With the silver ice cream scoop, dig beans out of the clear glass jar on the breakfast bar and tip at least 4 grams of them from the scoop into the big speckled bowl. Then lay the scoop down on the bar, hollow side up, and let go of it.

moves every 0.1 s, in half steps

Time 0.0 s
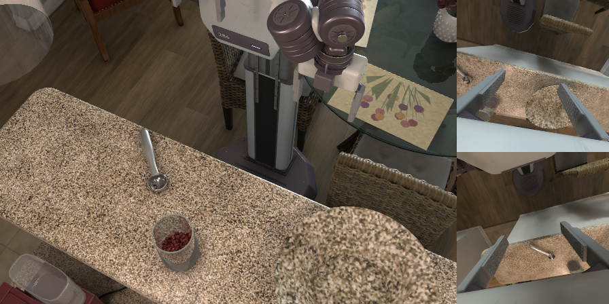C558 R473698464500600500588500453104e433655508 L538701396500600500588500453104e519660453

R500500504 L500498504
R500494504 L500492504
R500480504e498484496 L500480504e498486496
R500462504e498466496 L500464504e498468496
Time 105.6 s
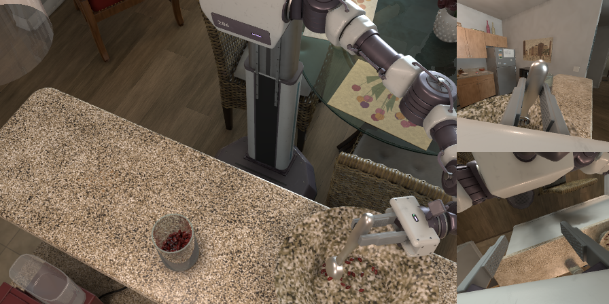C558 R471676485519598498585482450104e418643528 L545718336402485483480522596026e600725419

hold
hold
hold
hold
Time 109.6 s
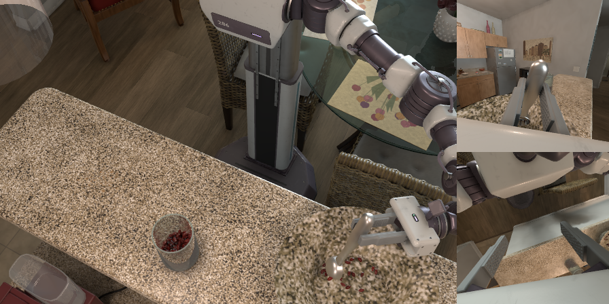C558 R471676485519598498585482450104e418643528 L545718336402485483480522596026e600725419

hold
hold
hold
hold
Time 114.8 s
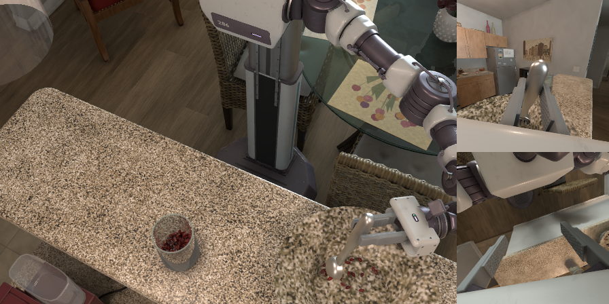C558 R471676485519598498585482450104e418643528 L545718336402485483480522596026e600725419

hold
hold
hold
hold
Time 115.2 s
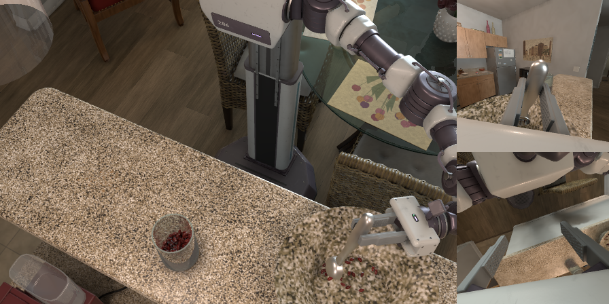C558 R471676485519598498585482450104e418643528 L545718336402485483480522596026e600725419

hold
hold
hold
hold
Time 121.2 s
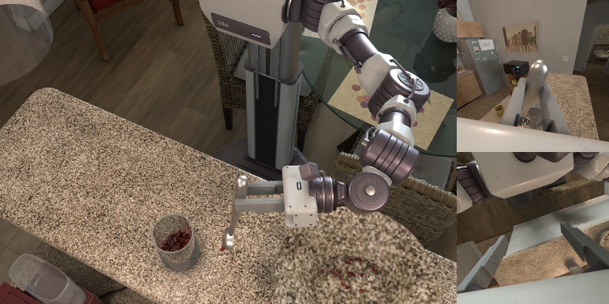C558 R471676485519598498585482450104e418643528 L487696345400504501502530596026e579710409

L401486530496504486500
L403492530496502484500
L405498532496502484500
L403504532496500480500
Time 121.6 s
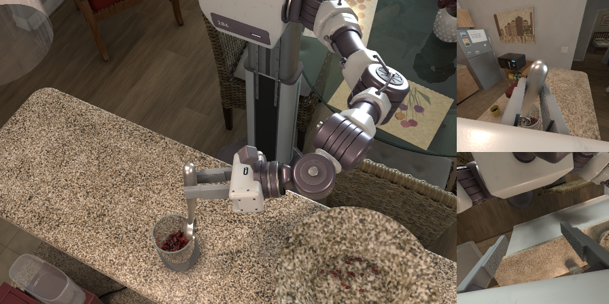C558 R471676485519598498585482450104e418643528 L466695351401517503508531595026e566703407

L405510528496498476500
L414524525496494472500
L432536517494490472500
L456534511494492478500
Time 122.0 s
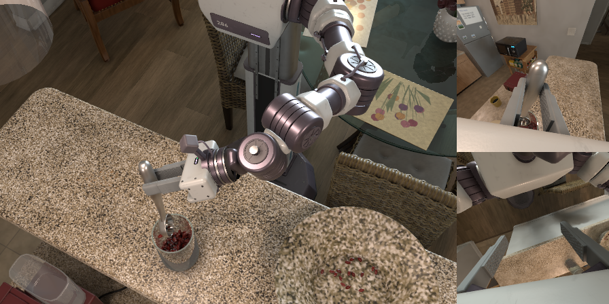C558 R470676485519598498585482450104e418643528 L449702355407536498510532594026e553695407

L478522508496494486500
L494512504500496492500
hold
hold
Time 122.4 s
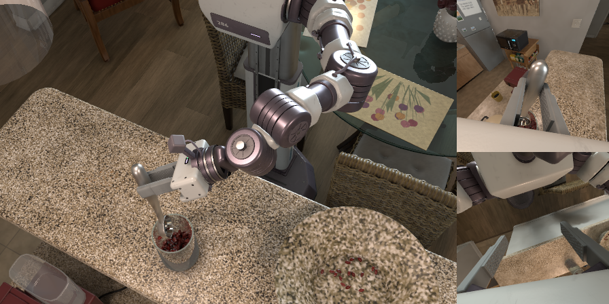C558 R471676485519598498585482450104e418643528 L447704355409541496510532594026e550693408

hold
hold
hold
hold
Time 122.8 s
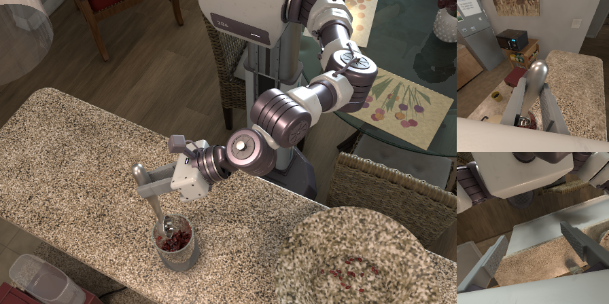C558 R471676485519598498585482450104e418643528 L447704355409541496510532594026e550693408

hold
hold
hold
hold
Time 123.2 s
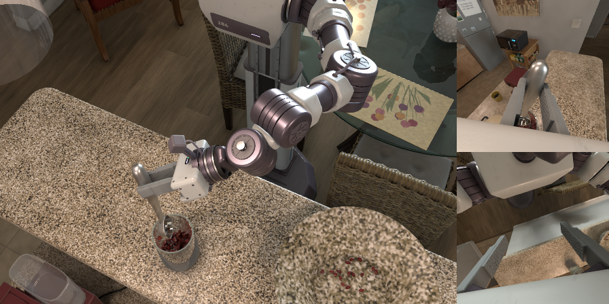C558 R471676485519598498585482450104e418643528 L447704355409541496510532594026e550693408

hold
hold
hold
hold
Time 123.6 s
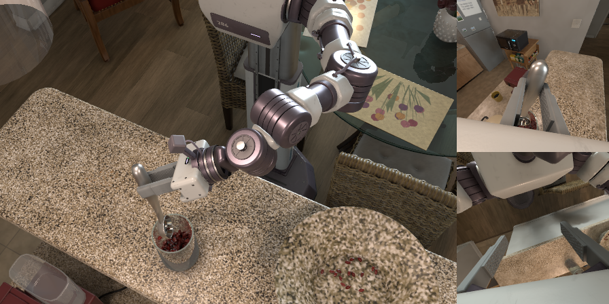C558 R471676485519598498585482450104e418643528 L447704355409541496510532594026e550693408

hold
hold
hold
hold
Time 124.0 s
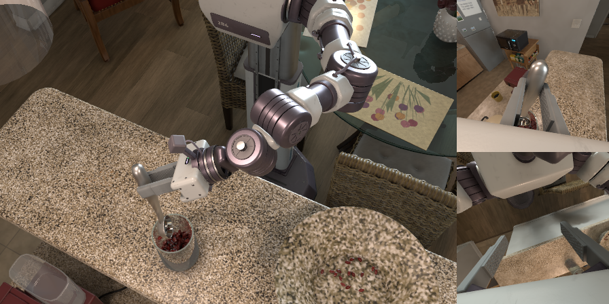C558 R471676485519598498585482450104e418643528 L447704355409541496510532594026e550693408

hold
hold
hold
hold
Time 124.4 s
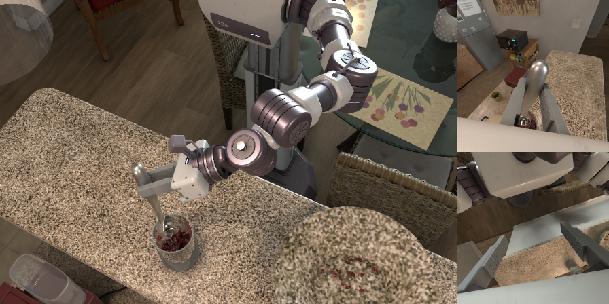C558 R471676485519598498585482450104e418643528 L447704355409541496510532594026e550693408

hold
hold
hold
hold
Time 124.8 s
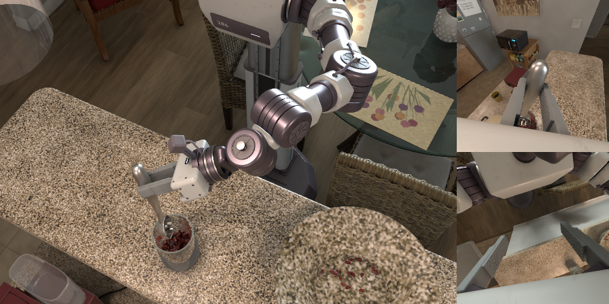C558 R471676485519598498585482450104e418643528 L447704355409541496510532594026e550693408

hold
hold
hold
hold
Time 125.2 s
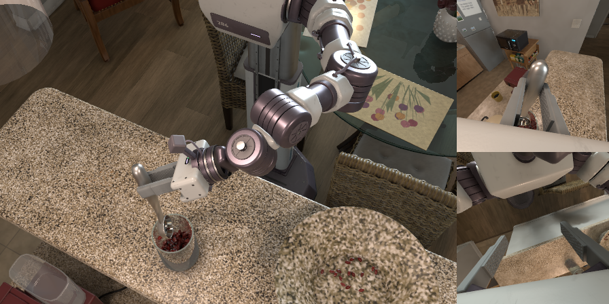C558 R471676485519598498585482450104e418643528 L447704355409541496510532594026e550693408

hold
hold
hold
hold
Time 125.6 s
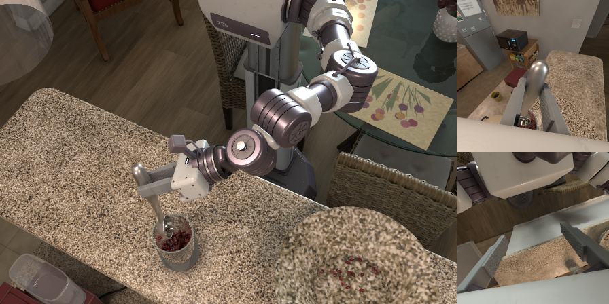C558 R471676485519598498585482450104e418643528 L447704355409541496510532594026e550693408

hold
hold
hold
hold
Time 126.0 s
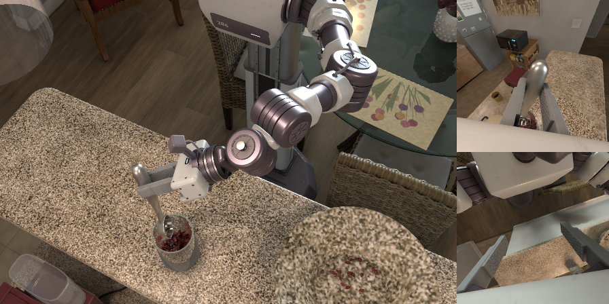C558 R471676485519598498585482450104e418643528 L447704355409541496510532594026e550693408

hold
hold
hold
hold
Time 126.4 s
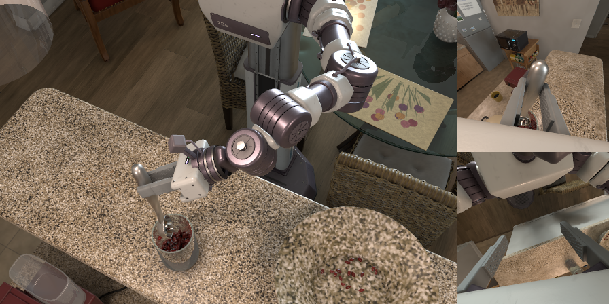C558 R471676485519598498585482450104e418643528 L447704355409541496510532594026e550693408

hold
hold
hold
hold
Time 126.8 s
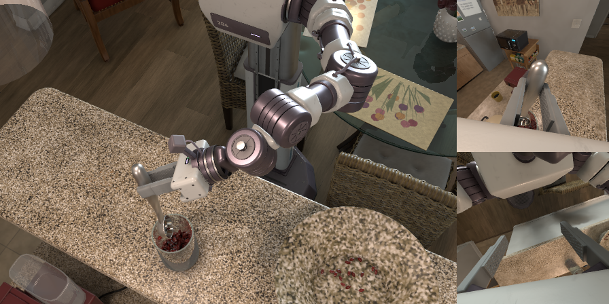C558 R471676485519598498585482450104e418643528 L447704355409541496510532594026e550693408

hold
hold
hold
hold
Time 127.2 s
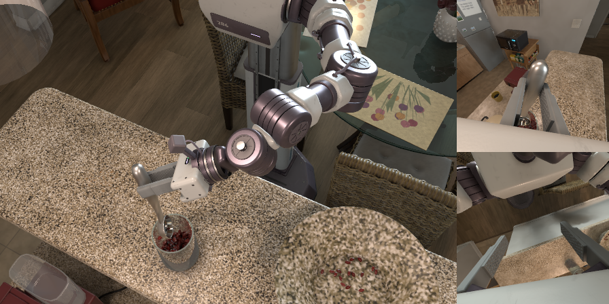C558 R471676485519598498585482450104e418643528 L447704355409541496510532594026e550693408

hold
hold
hold
hold
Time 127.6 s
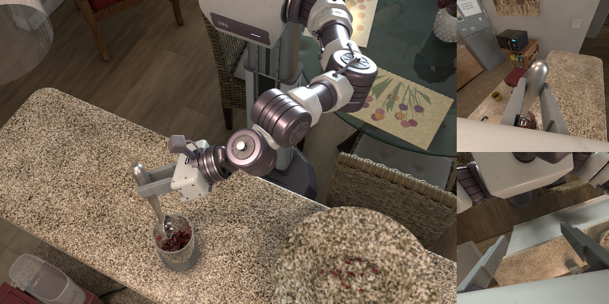C558 R471676485519598498585482450104e418643528 L447704355409541496510532594026e550693408

hold
hold
hold
hold
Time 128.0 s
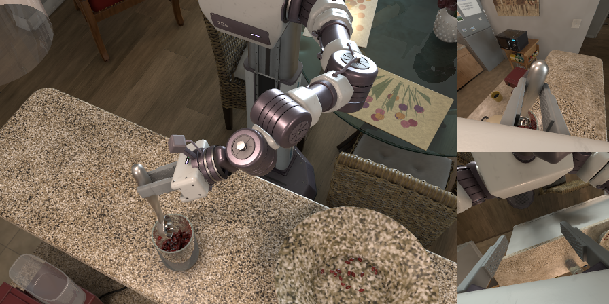C558 R471676485519598498585482450104e418643528 L447704355409541496510532594026e550693408

hold
hold
hold
hold
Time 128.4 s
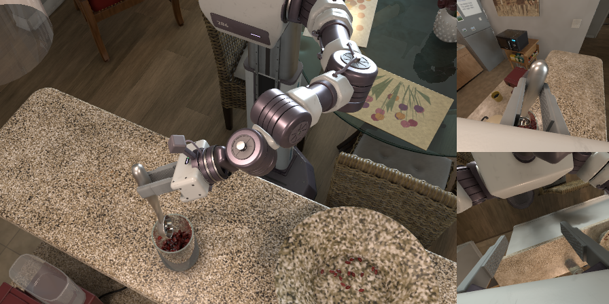C558 R471676485519598498585482450104e418643528 L447704355409541496510532594026e550693408

hold
hold
hold
hold
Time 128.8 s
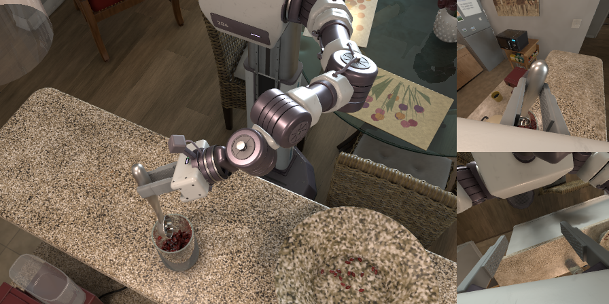C558 R471676485519598498585482450104e418643528 L447704355409541496510532594026e550693408

hold
hold
hold
hold
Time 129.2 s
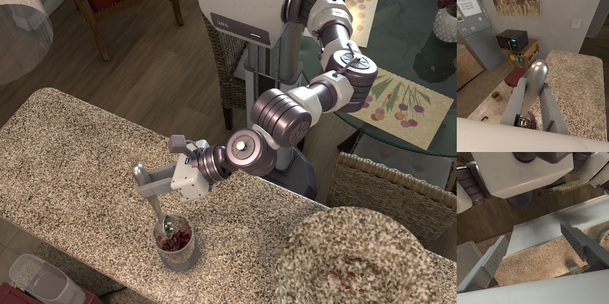C558 R471676485519598498585482450104e418643528 L447704355409541496510532594026e550693408

hold
hold
hold
hold
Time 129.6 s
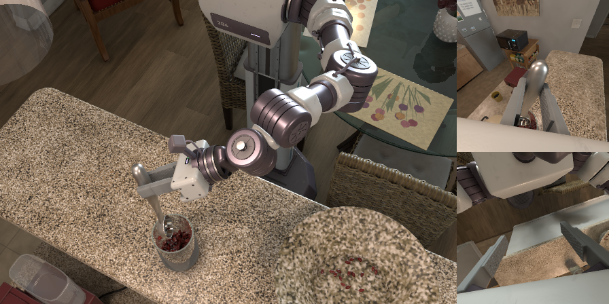C558 R471676485519598498585482450104e418643528 L447704355409541496510532594026e550693408

hold
hold
hold
hold
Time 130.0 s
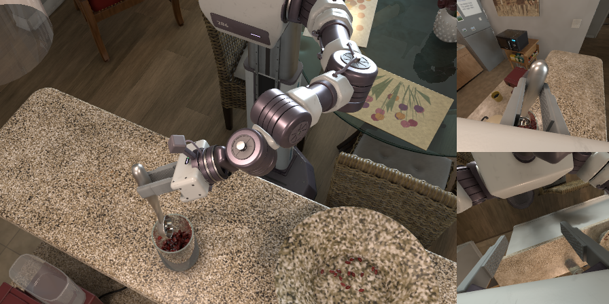C558 R471676485519598498585482450104e418643528 L447704355409541496510532594026e550693408

hold
hold
hold
hold
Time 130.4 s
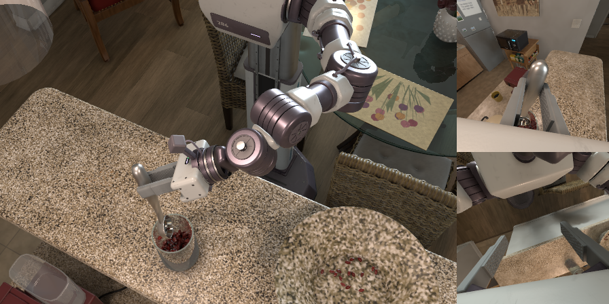C558 R471676485519598498585482450104e418643528 L447704355409541496510532594026e550693408

L494500506
L486500506
L480500504
L476500504
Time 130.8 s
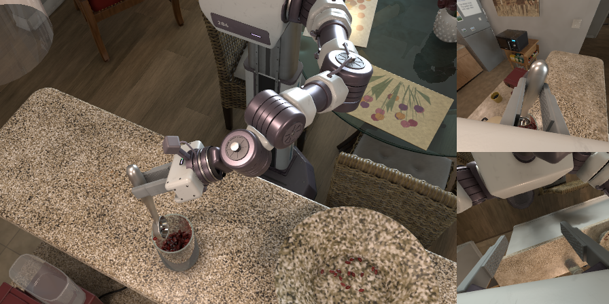C558 R471676485519598498585482450104e418643528 L444704355409541496510532594026e547693408

L476500506
L480498506
L482498506
L484496506
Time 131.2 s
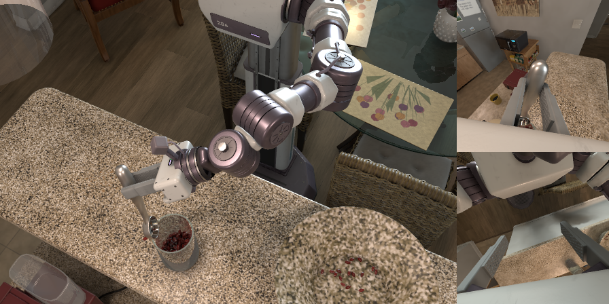C558 R471676485519598498585482450104e418643528 L439705355409541496510532594026e543693408

L484498506
L484498506
L482494506
L482492506
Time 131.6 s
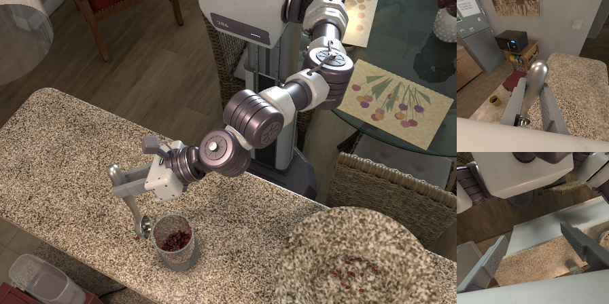C558 R471676485519598498585482450104e418643528 L435704355409541496510532594026e538692409

L488488506
L492488508
L498492506
hold
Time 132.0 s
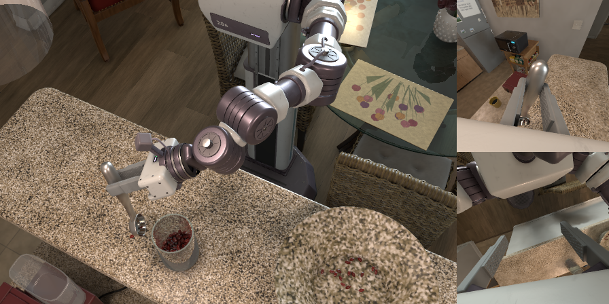C558 R470676485520598498585482450104e418643528 L433702355409541496510532594026e535691410

hold
hold
hold
hold
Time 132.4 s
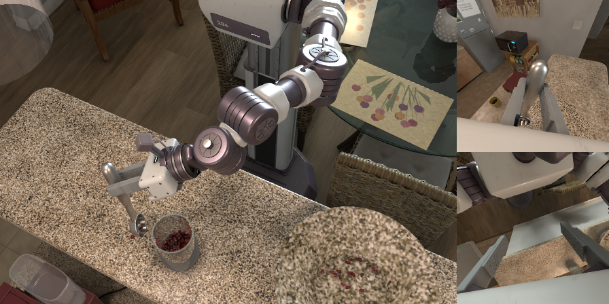C558 R471676485519598498585482450104e418643528 L434702355409541496510532594026e535691410

hold
L504500506
hold
hold
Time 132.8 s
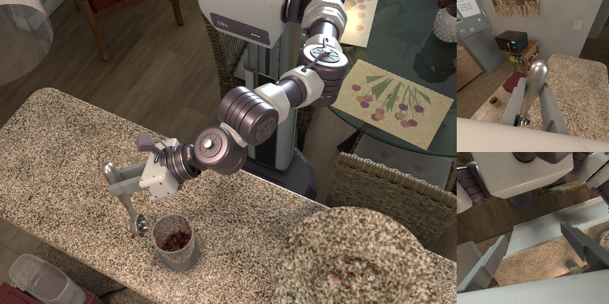C558 R471676485519598498585482450104e418643528 L434703355409541496510532594026e536691410

hold
hold
L506498504496502496500
L514496506492502490500
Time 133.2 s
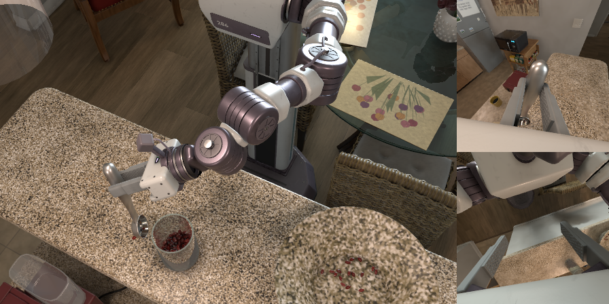C558 R471676485519598498585482450104e418643528 L435703355410543496511533594026e535690410

L522498508486504482500
L528506510482506476500
L532514513478506474500
L534522515476508474500
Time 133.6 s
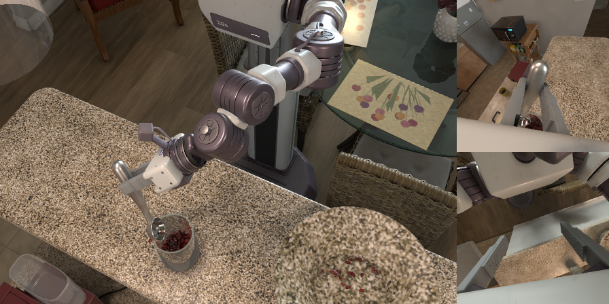C558 R470676485519598498585482450104e418643528 L440705356418557492522543587026e534683414

L528532522480508478500
L519536530488506482500
L513528534494504488500
L509516536
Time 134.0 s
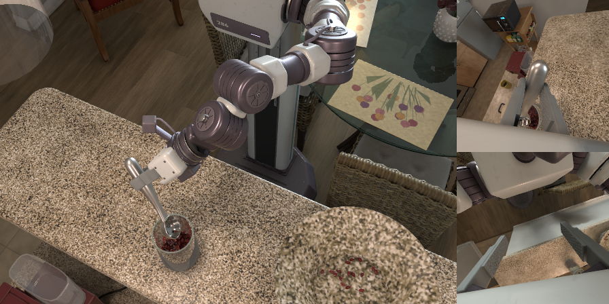C558 R471676485520598498585482450104e418643528 L444712362425566490530547583026e540681414

L505506542e528514490
L503502544e522514490
L503498544
L503496542
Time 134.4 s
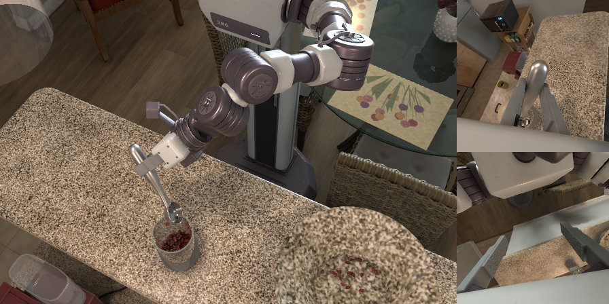C558 R471676485519598498585482450104e418643528 L445712370425566490530547583026e547683412

L501496542
L499494540
L499490530
L500488520
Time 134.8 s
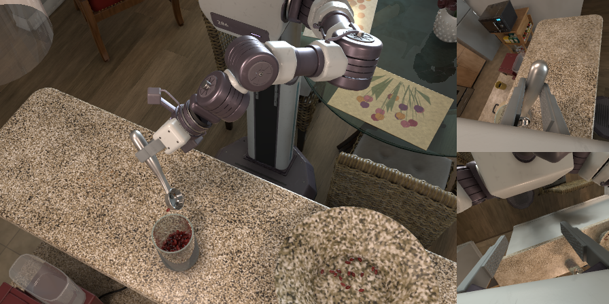C558 R471676485519598498585482450104e418643528 L445711377425566490531547583026e551683412

L500490510
hold
hold
hold
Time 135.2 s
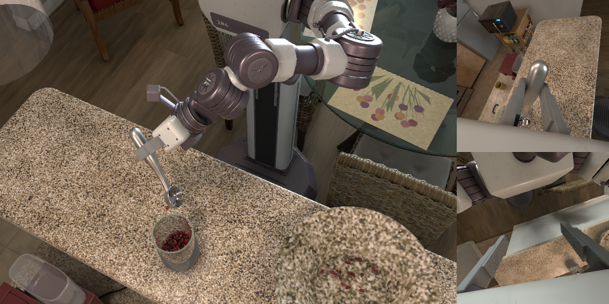C558 R471676485519598498585482450104e418643528 L445710377425566490531547583026e551682413

hold
L500512516496502492500
L497530530494506484500
L495544542492510476500
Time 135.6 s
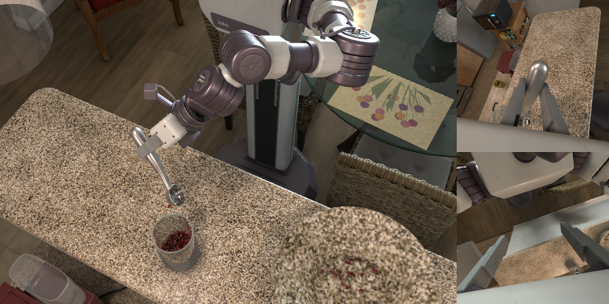C558 R471676485519598498585482450104e418643528 L444715381430571491537547581026e549681413

L495556548493512468500
L493560552491512466500
L495560552491512466500
L499560548491512466500
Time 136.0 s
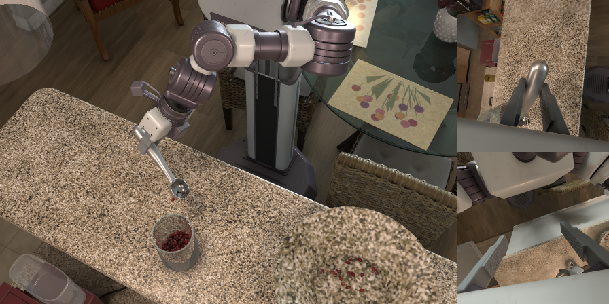C558 R470676485519598498585482450104e418643528 L443728391449586491555540573026e539677416

L501560548493512466500
L501558546493512466500
L503558544491512466500e427480535
L503558542491512466500e425480543
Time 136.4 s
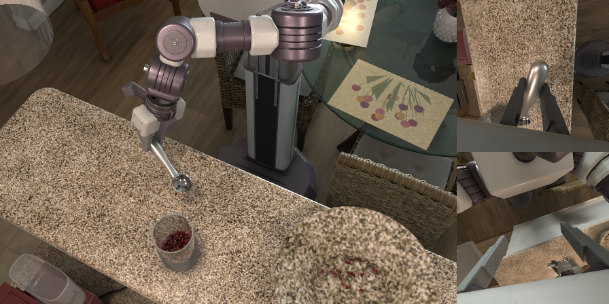C558 R470676485519598498585482450104e418643528 L443742400472595489570528565026e525674422

L505558540491512466500e423486545
L505560538491512466500e419498543
L507562532491510466500e415512539
L508562520493506466500e409522544
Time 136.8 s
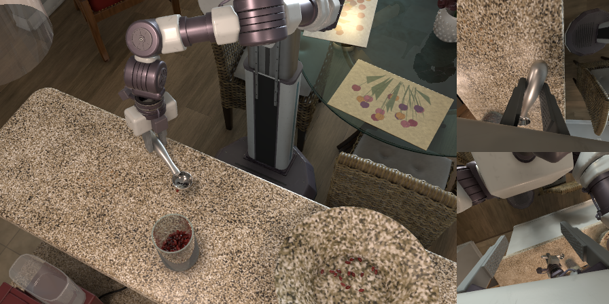C558 R470676485520598498585482450104e418643528 L444756407496599484581512558026e508673431

L508558508495504466500e407526554
L508548502494502474500e427528541
L506536502496500486500e456526521
L506522500498498494500e478520508
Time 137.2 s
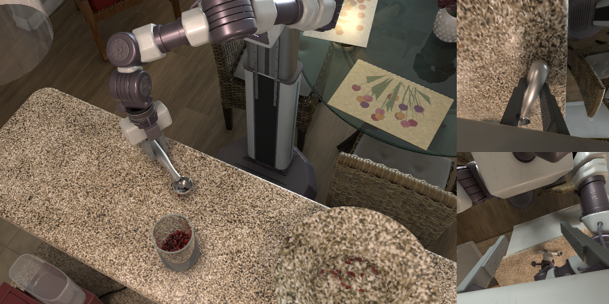C558 R470676485520598498585482450104e418643528 L444766408513597481582500557026e493678439

L508510500
hold
hold
hold
